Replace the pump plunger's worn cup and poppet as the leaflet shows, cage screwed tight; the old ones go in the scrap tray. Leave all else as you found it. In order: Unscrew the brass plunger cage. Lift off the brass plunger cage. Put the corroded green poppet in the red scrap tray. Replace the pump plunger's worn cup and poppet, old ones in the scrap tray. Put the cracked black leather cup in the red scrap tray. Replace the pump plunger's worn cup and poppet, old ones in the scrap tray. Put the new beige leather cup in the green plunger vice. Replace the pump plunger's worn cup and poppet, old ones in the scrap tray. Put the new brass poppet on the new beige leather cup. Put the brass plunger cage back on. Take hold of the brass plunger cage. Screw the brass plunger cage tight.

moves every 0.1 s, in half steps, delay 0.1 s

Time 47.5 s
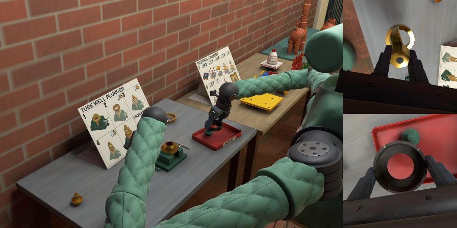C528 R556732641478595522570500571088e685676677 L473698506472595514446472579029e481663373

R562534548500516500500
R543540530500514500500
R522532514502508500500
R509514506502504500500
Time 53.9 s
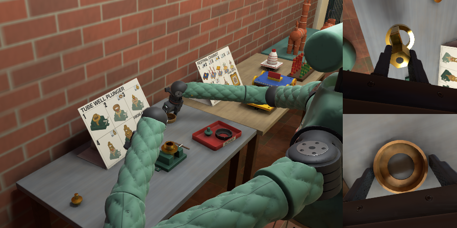C528 R497753693475594523568500573089e637704672 L473698506472595514446472579029e481663373

R502496498500500500490
R502496498500500500490
R502484498500500500490
R502464498
R502448480500496500500
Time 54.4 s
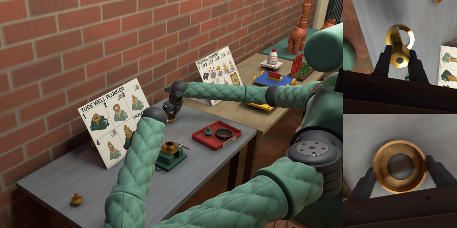C528 R497752693476594523568500573087e637704672 L473698506472595514446472579029e481663373

R502438445500492500500
R503442415500488500500
R502452397500486500500
R503464393498486500500
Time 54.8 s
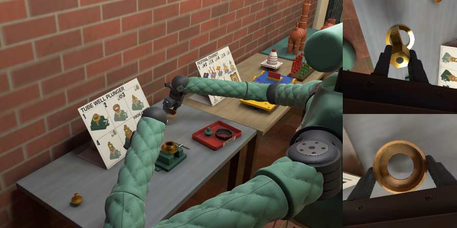C528 R498741683474594522564500577087e638701673 L473698506472595514446472579029e481663373

R503470391498486498500
R502472389498486498500
R502470387500486500500
R505470385500486500500e467508492
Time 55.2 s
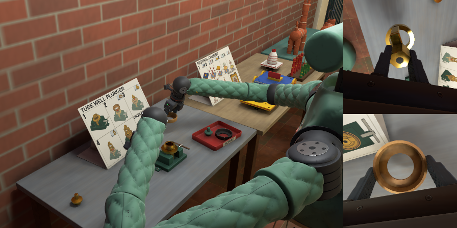C528 R498735660473594519556499583087e636702672 L473698506472595514446472579029e481663373

R504470389498486500500
R504470387498486500500
R504472389500486500500
R503472391500486500500
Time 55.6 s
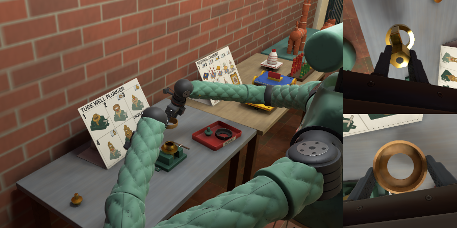C528 R499729636471594516547500588087e630704671 L473698505472595514446472579029e481663373

R503472391500486500500
R504476389500486500500
R504484387498486500500
R505498405498486500500
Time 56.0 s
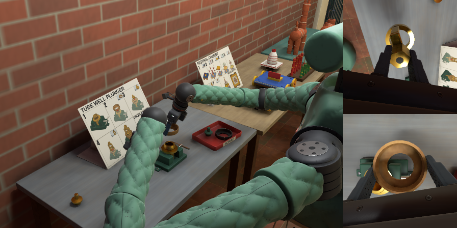C528 R499724612469594513537499593087e620707667 L473698505472595514446472579029e481663373

R504518434500490500500
R504522464500494502500
R503512484
hold
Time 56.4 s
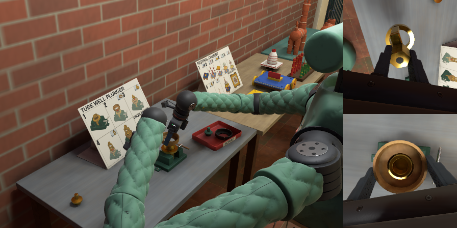C528 R500726596468594511530499595087e614711663 L472698505473595514446472579029e481663373

hold
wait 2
R504498503
R504500503
R504500503
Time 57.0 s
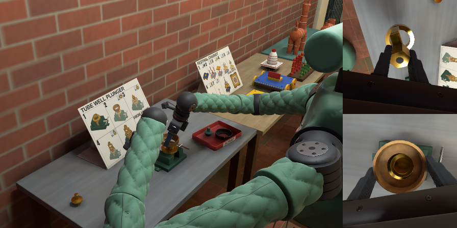C528 R500727596468594510530500595087e614712663 L473698505473595514446472579029e481663373

hold
hold
hold
R502502500
R502508500
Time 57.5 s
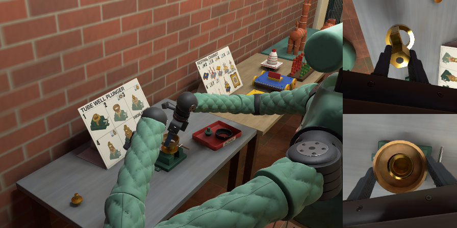C528 R500727596468594510530500595087e614712663 L473698505472595514446472579029e481663373

R502518502502500500500
R504526503
R504528501
R502524500
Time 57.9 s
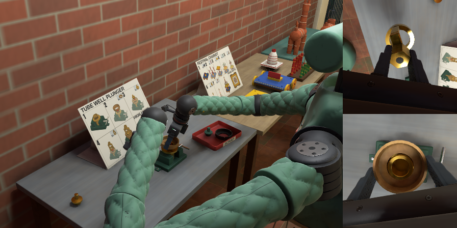C528 R500731596468594511530499595087e615713662 L473698505473595514446472579029e481663373

R502512500
hold
R502500500
hold
R502500500500500500517
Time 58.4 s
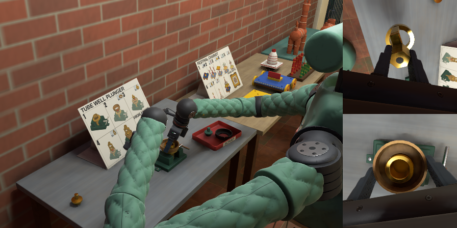C528 R500735596468594511530499595087e616714662 L473698505472595514446472579029e481663373

hold
hold
hold
R504492499
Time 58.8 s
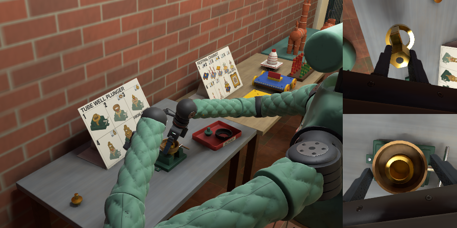C528 R500735596468594511530499595104e616714662 L472698505473595514446472579029e481663373

R504466499
R499440496
R474438477500496500500
R449456456500492500500
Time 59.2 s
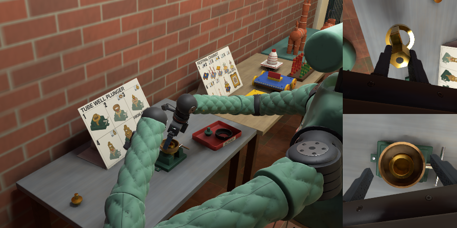C528 R499727595467594511529499596104e614712662 L473698505472595514446472579029e481663373

R431476441500490500500
R422490435500488500500
R423498433500488500500
R425500434500490502500
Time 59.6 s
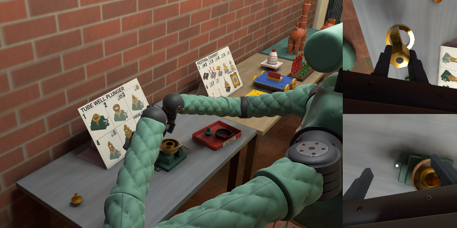C528 R483724582468594508522499598104e596712655 L472698505473595514446472579029e481663373

R427502434500490502500
R424502436500490502500
R423502433498490502500
R425504434498490500500
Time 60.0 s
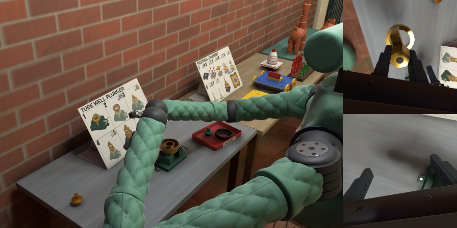C528 R466725568467594506514499599104e578712643 L473698505472595514446472579029e481663373

R424502436500488502500
R426500436500490502500
R424500436500490502500
R422500435500490502500
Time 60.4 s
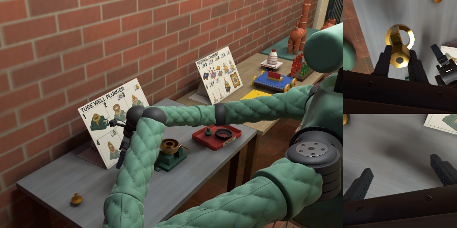C528 R449726553467594502506500600104e562710631 L472698505473595514446472579029e481663373

R424504436500490502500
R426502436500490502500
R425502434499488504500
R423502433499488504500e440484414
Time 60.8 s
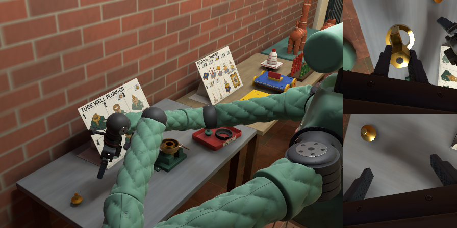C528 R432727538467594500498500600104e549706616 L472698505473595514446472579029e481663374

R426506438500490502500e445484413
R429510441500490502500e449482413
R443516453499492504500
R463518469499494504500
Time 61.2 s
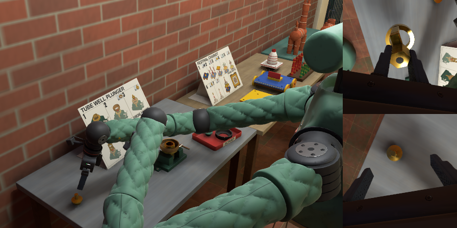C528 R415730525466594497490500600104e537702600 L472698505473595514446472579029e481663374

R484510487
R497500495
hold
hold
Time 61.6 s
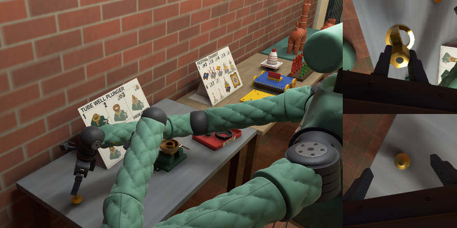C528 R412732522465594496488500599104e535701594 L473698505472595514446472579029e480663374

R500522502500500500460
R496546501500500500460
R496558499500500500460
R498554502500500500468
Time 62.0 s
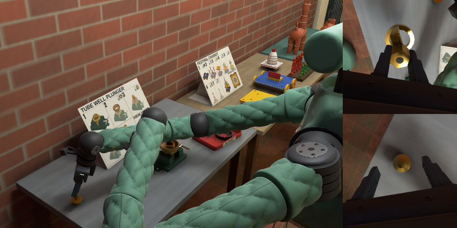C528 R411739521465594496488500599066e535703593 L472698505472595514446472579029e481663374

R502544502
R504528501
R504512501
hold
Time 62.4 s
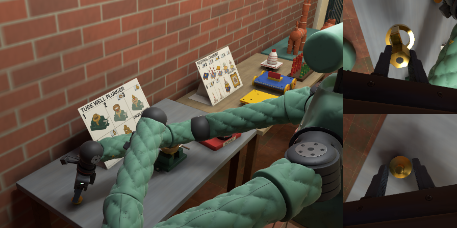C528 R411748522465594496488500599045e536707592 L472698505472595514446472579029e481663374

hold
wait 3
R504494501
hold
R502494500
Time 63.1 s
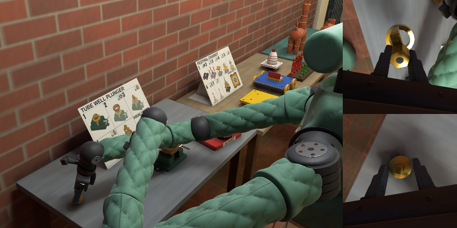C528 R411748522465594496488500599045e537707592 L472698505473595514446472579029e481663374

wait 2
R504496501500500500460
R504496501500500500460
R504496501500500502460
R502496500500500502460
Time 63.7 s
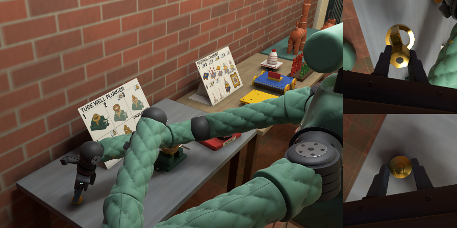C528 R411748522465594496488500599030e537707592 L472698505472595514446472579029e481663374

hold
hold
R504494501
R504476501
R508454503
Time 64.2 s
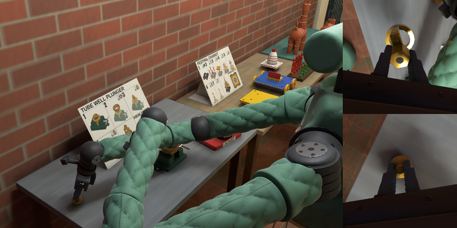C528 R411748522465594496488500599015e537707592 L472698505473595514446472579029e481663374

R529440521500504500500
R553440542500508498500e519502542
R573452560500510498500
R580466565500512500500
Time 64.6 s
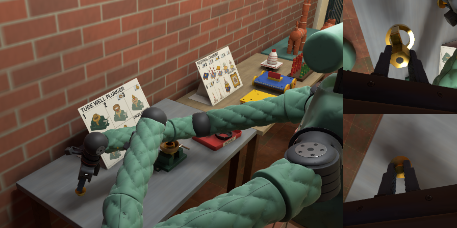C528 R416738526465594497491500600015e539705599 L472698505473595514446472579029e480663374

R583474568500512500500
R585474568500510498500
R583476568500510498500
R583478568500512498500e554518559
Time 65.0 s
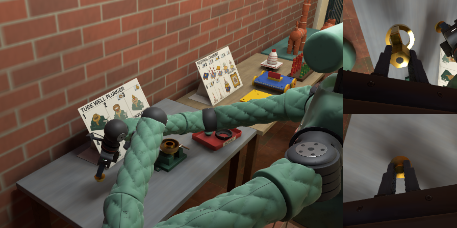C528 R433732540465594500499499600015e550708616 L473698505472595514446472579029e481663374

R584478566500512498500
R583478568500510500500
R583478568500510500500
R585478570500512498500
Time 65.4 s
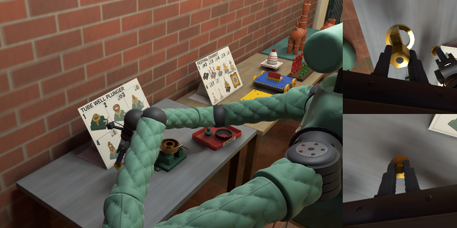C528 R450727555465594503508499600015e563711631 L473698505472595514446472579029e481663374

R584476566498510500500
R585476568498510500500
R583478568500512500500
R583478568500512498500
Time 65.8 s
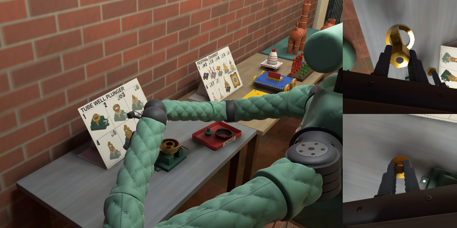C528 R468723570465594505515500599015e578712644 L473698505472595514446472579029e481663373

R583480568500510498500
R585478570500510500500
R585482570500512500500
R582490566500512500500
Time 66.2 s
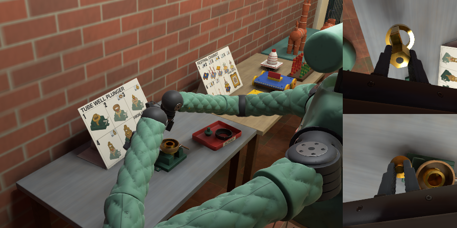C528 R486719584466594508523500597015e595710656 L473698505473595514446472579029e481663373

R564506550500508500500
R544516536500506500500
R523514518
hold
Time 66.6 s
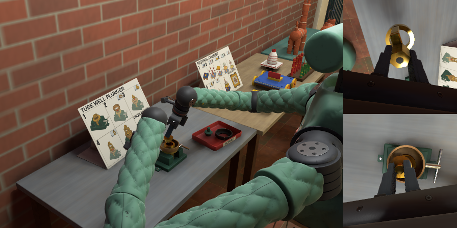C528 R499720595466594510530500595015e611709664 L473698505472595514446472579029e481663373

hold
hold
hold
R504496501
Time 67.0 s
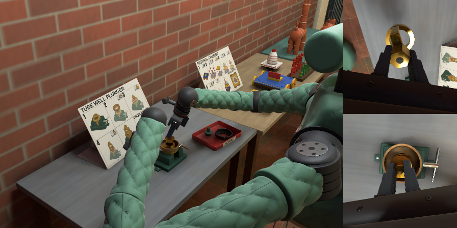C528 R500721596467594511530500595015e612709664 L472698505473595514446472579029e481663373

R504498501
hold
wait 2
R502502500
R502510500
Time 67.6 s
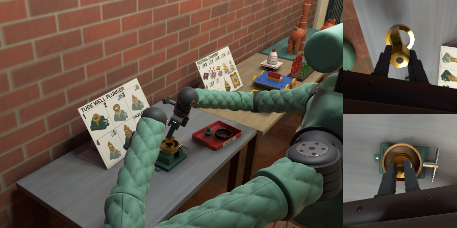C528 R500721596467594511530500595015e613709664 L473698505473595514446472579029e481663373

R502516500
R504520501
R504520501
R502516500
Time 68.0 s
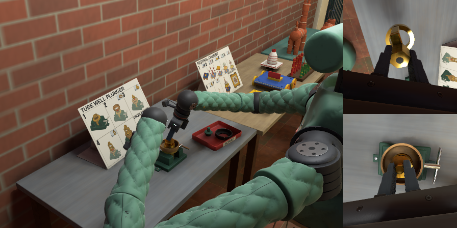C528 R500725596467594511530500595015e614710664 L473698505473595514446472579029e481663373

R502508500
hold
hold
R502500500500500500530
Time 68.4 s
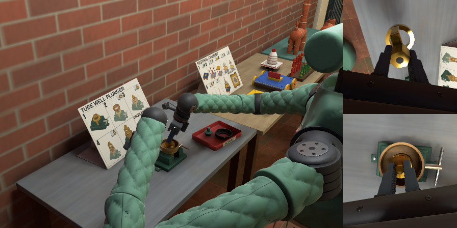C528 R500728596466594511530500595015e615711663 L473698505472595514446472579029e481663373

hold
hold
hold
hold
hold
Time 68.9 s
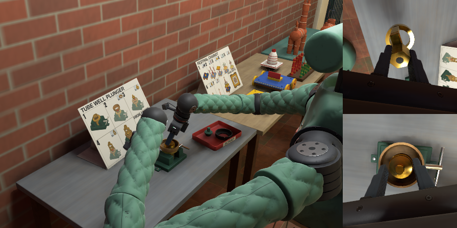C528 R500728596466594511530500595045e615711663 L473698505473595514446472579029e481663373

R504482501 L509494516500500500500
R504454501 L517494544498500498500
R514438515500504500500 L523494573497500495500
R538438537498512498500 L532494595495500493500e450512619
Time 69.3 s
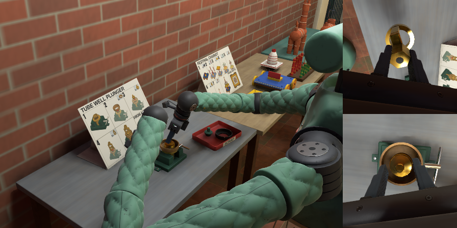C528 R500724596466594511530500595045e614710664 L474698509473595514445473579029e478664378

R561452556496516497500e546478525 L536494604496500491500e455508626
R575464568498518498500 L540492607497502491500e460508629
R577478569499518496500 L537492600497502493500e469512625
R577480569499518496500 L535492600497500493500e475508628
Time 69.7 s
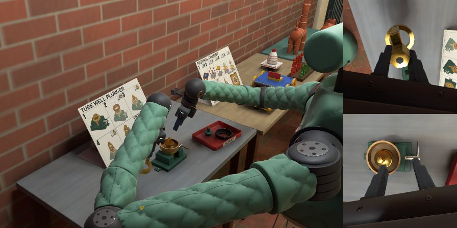C528 R511714607469594513540500592045e624704670 L480698531480597510444480581029e468666403

R577484571498520498500 L533494599496500491500e481508629
R577484571498520498500 L533494599497500491500e488510622
R575482570498518498500 L534494602497500491500e493508619
R573482566500518498500 L533494599497500491500e499502620
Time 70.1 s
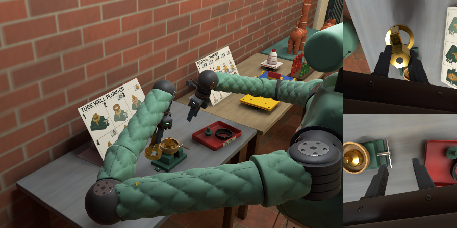C528 R527711623473595516553501585045e645695676 L487698553486599507443487581029e464667430

R569484559500516498500 L533494599496500491500
R555486546500514498500 L533494599496500491500
R533490528500508498500 L533498597497500491500
R514494511500504498500 L531502597497500493500
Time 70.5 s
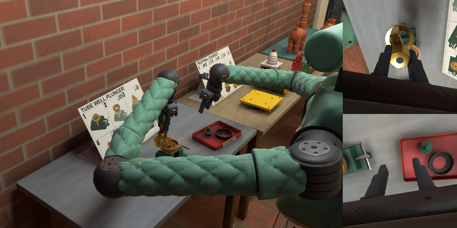C528 R541708636476595519562500578045e664685679 L494698576493600503442494581029e464667455

L526510580497500493500e520508591
L522518559499500494500e518510568
L512518533499500496500
L504506509
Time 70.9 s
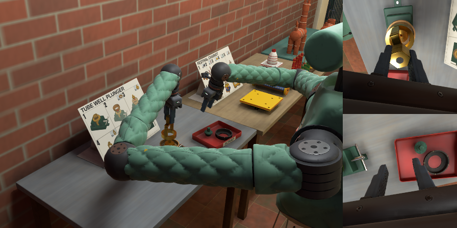C528 R543708638478596519564500577045e666683679 L500701594499600501442499582029e468669474

hold
hold
hold
L502494498
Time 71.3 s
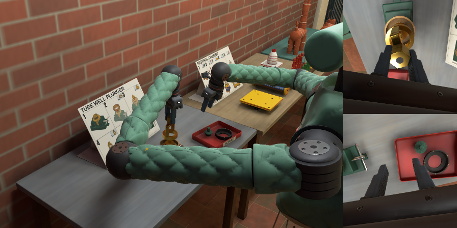C528 R543708638477596519564500577045e666683679 L500703596500600500442500582029e469669476

hold
R499496496 L501494494
L499494494
hold
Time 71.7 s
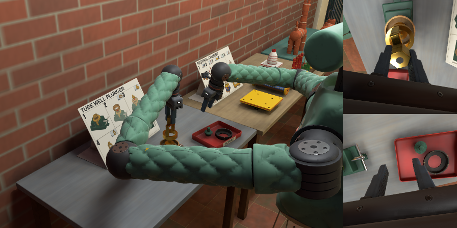C528 R543708638477596519564500577045e666683679 L501703596500600500442500582029e469669476

hold
hold
L503506496
L503518496
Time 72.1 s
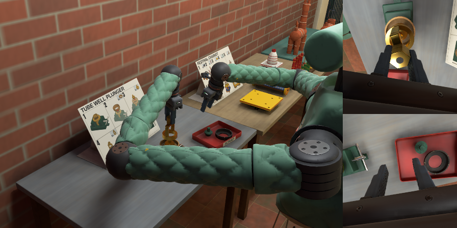C528 R543708638477596519564500577045e666683679 L500703596500600500442500582029e469670475

L501530496
L500536498
L500540498
L503536496
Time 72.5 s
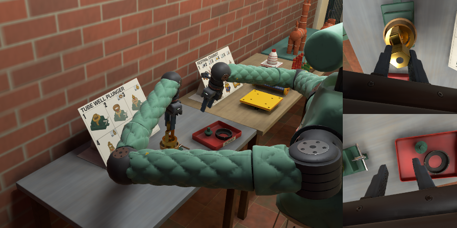C528 R543708638477596519564500577045e666683679 L500711596500600500442500582029e469674475

L501518496
L501502496500508500500
L500496498500544500500e499488506
L500496498500582500500
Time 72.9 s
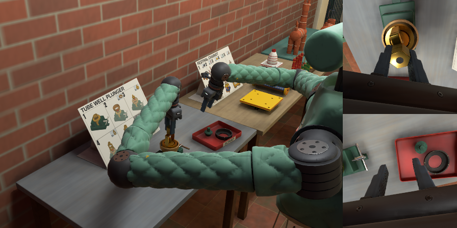C528 R543708638477596519564500577045e666683679 L500715596500600500448500585029e470677474

L503496496500600500500
L503496496500604500500e499482508
L503496496500604500500
L503496496500606500500
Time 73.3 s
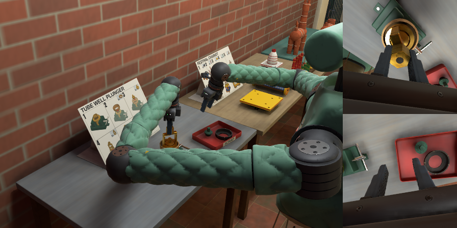C528 R543708638477596519564500577045e666683679 L500715596500600500518500598029e469672474

L501496496500606500500e499486506
L501496496500602500500
L501496496500602500500e499484506
L501496496500604500500
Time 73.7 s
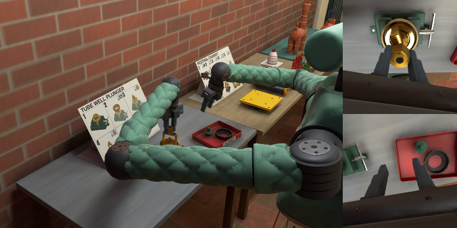C528 R543708638477596519564500577045e666683679 L500716596500600500582500557029e468668474

L501496496500606500500
L501496496500604500500e501488508
L501496496500602500500
L501496496500602500500
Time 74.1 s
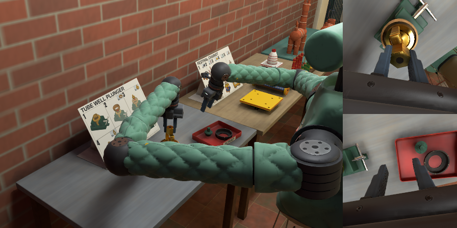C528 R543708638477596519564500577045e666683679 L500716596500600500598500481029e467664474

L501496496500604500500e501488508
L501494496500604500500
L501494496500604500500
L501494496500604500500
